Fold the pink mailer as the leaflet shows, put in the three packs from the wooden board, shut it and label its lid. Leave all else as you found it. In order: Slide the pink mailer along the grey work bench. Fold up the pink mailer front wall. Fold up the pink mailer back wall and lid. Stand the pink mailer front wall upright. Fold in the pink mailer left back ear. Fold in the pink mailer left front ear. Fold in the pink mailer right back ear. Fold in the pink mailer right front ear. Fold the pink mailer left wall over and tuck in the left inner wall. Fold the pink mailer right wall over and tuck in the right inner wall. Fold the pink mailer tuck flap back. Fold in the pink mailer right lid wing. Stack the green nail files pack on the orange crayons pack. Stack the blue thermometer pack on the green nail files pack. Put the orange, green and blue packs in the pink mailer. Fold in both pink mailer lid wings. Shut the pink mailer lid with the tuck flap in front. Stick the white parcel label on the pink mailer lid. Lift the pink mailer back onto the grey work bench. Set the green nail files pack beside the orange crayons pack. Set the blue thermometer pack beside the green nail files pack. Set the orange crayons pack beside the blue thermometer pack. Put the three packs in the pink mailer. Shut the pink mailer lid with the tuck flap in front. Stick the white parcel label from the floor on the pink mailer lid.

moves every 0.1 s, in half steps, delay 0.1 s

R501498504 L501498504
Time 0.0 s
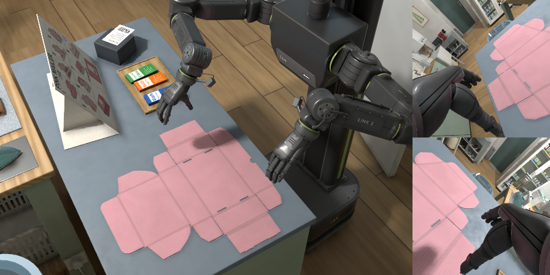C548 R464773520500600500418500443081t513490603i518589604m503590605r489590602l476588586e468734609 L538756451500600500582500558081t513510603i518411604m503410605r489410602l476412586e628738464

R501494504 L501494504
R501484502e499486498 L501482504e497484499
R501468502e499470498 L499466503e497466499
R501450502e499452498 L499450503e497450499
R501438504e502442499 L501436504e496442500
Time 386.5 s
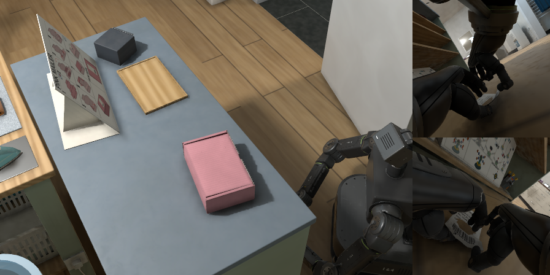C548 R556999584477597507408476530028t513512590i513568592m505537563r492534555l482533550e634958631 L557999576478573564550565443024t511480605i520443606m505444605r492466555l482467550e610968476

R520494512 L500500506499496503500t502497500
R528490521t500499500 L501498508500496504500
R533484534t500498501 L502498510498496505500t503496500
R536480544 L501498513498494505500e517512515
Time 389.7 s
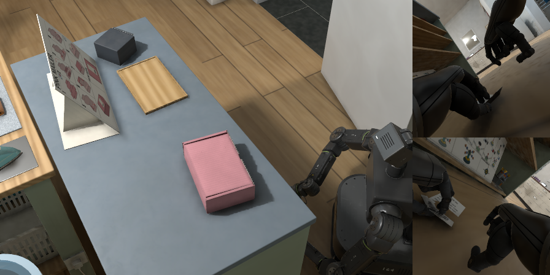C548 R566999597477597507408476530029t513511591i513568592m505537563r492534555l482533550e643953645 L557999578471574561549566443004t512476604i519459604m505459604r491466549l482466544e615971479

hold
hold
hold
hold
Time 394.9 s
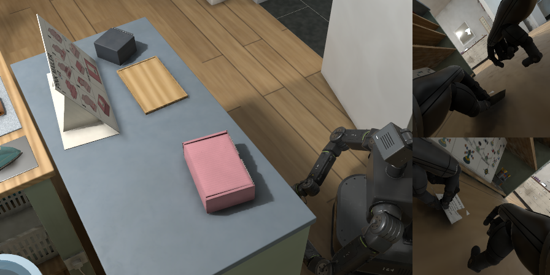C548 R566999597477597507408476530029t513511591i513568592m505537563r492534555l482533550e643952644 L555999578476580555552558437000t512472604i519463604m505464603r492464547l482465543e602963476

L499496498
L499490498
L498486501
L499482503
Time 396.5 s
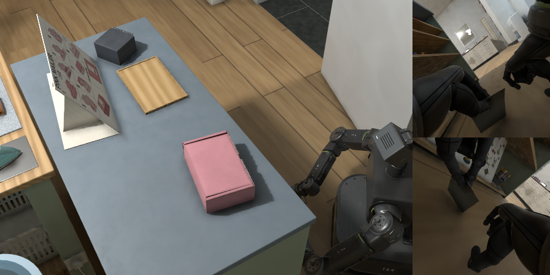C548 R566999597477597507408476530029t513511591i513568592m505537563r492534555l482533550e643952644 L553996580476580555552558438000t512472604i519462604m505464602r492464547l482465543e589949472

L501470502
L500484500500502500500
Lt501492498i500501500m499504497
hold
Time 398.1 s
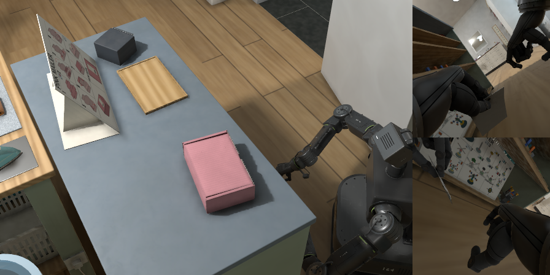C548 R565977605489599498401489495029t513511591i513568592m505537563r492534555l482533550e645927661 L552974570463571560550569449000t512472604i519462604m505464602r492464547l481465543e589942459

R477404492494456485500 L496428461511490513500
R478404493494456485500 L497428460513490512500m499507496
R477404492495456487500 L497428460513490512500
R477406492497456486500 L497428460513490512500i498503499m499507495
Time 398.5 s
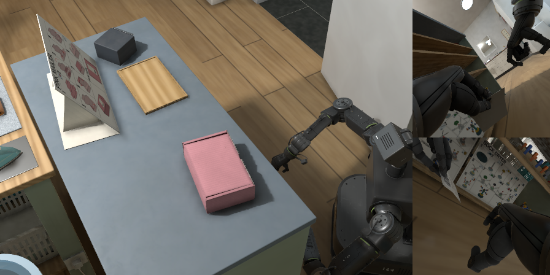C548 R561961604498600494405497470029t513511591i513568592m505537563r492534555l482533550e641919662 L551961563455564562548576457000t512473605i520463604m504465603r492464547l482465543e591939452

R477406492497456486500 L496428463513490512500
R480410493497458486500 L496428463511490513500
R487436494496470491500 L496428461512490515500
R494464496 L496432463511490513500
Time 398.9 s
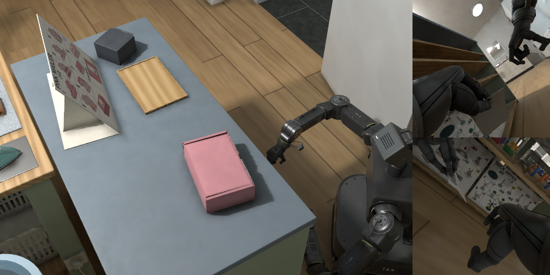C548 R558947603507599493414503449029t513511591i513568592m505537563r492534555l482533550e635913660 L550949557447556563545582465000t512473605i520463604m505465603r492464547l482465543e593935446

L498452473510494509500
hold
Lt500488496m499506496
Lt500490497i499502499m499504497
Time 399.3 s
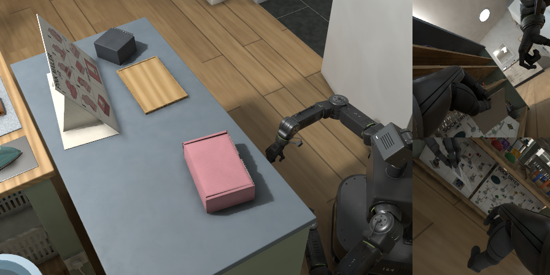C548 R558946603508599493415503447029t513511591i513568592m505537563r492534555l482533550e634913660 L550943553443551564542585469000t512473605i520463604m505465603r492464547l482465543e594934444

L500498500
hold
R500498500e501492502 L500496500i500501500
R500494500e498488501 L502492499e503500501
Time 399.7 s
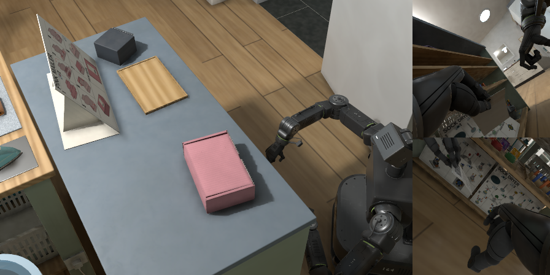C548 R558946603508599493415503447029t513511591i513568592m505537563r492534555l482533550e634912660 L550943554443551564542585470000t512473605i519463604m505465603r492464547l482465543e594934444

R500486500e498482501 L502486499e503494501
R500478500e497478499 L502478499e503484501
R500468500e499470498 L500470500e501472502
R500460500e499462498 L500462500e501462502
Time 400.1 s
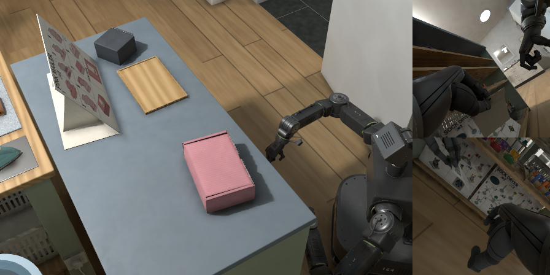C548 R558943603508599493415503447029t513511591i513568592m505537563r492534555l482533550e634910660 L550940553443551564542585470000t512473605i520462604m505465603r492464547l482465543e595933444

R502454499e499454498 L500454500e501454502
R502446499e499448498 L502446499e500448500
R502440499e497446499 L502438499e498444501
R500434500e497444499 L502434499e496442500
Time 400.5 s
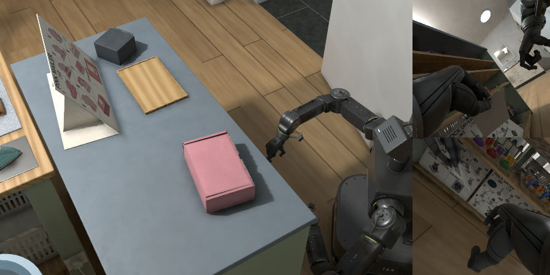C548 R558934603508599493415503447029t513511591i513568592m505537563r492534555l482533550e634900660 L550931553443551564542585470000t512473605i520462604m505465603r492464547l482465543e595923444

R500440500e497448499 L500440500e496446501
R500446500e497450499 L500446500e498450501
R502448499e497452499 L500450500e501452502
R502448499e499450498 L500448500e501450502
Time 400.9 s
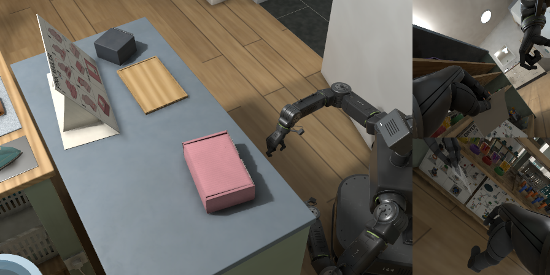C548 R558924603508599493415503447029t513511591i513568592m505537563r492534555l482533550e634892660 L550921553443551564542585470000t512473605i520462604m505465603r492464547l482465543e594914444

R502446499e499448498 L502446499e501448502
R500446500e497446499 L502444499e500446500
R500444500e497446499 L502444499e498446501
R500446500e497448499 L500446500e498448501
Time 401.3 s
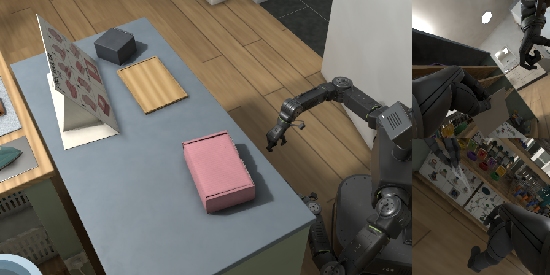C548 R558915603508599493415503447029t513511591i513568592m505537563r492534555l482533550e634882660 L550912553443551564542585470000t512473605i520462604m505465603r492464547l482465543e594905444

R502448499e499450498 L500448500e499450503
R502450499e499450498 L500450500e501452502
R502450499e499450498 L502450499e501452502
R502450499e499450498 L502450499e501452502
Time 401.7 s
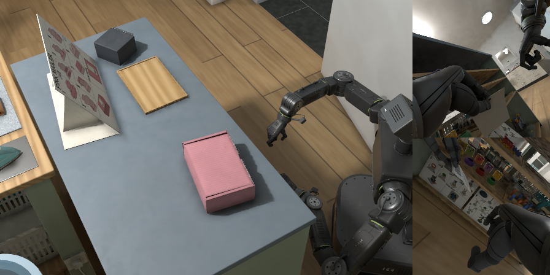C548 R558906603508599493415503447029t513511591i513568592m505537563r492534555l482533550e634874660 L550903554443551564542585470000t512473605i520462604m505465603r492464547l482465543e594896444

R500448500e497450499 L502448499e501450502
R500444500e497448499 L500444500e498446501
R500448500e497450499 L500448500e499448503
R502446499e497448499 L502446499e498448501
